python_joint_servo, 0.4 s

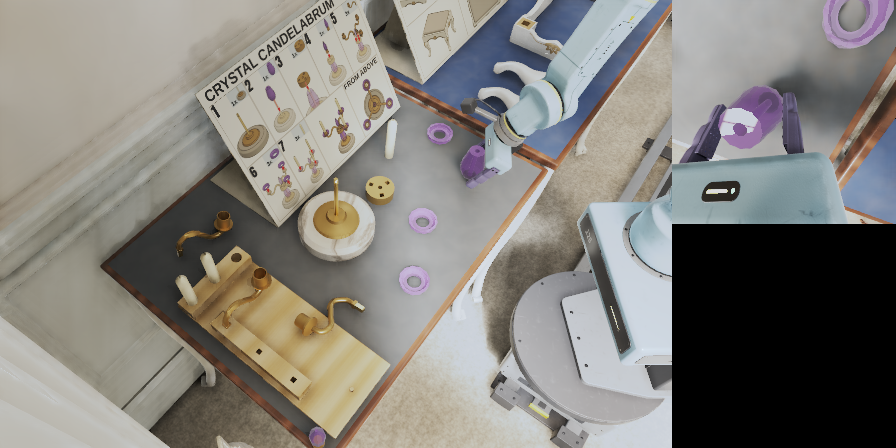R joints 69 32 42 142 32 -20 131, 420 -192 32, 50 -8 -86, -17 -99 -1, 66. Torso joints 425. Camera 708 526 878, 0 -55 -84, -100 1 -1
arm.servo_j([1.198, 0.565, 0.741, 2.478, 0.551, -0.348, 2.285])
arm.gripper.move(0.066)
torso.move(0.425)

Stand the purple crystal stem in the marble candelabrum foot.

arm.servo_j([1.208, 0.571, 0.751, 2.481, 0.545, -0.360, 2.293])
arm.gripper.move(0.026)
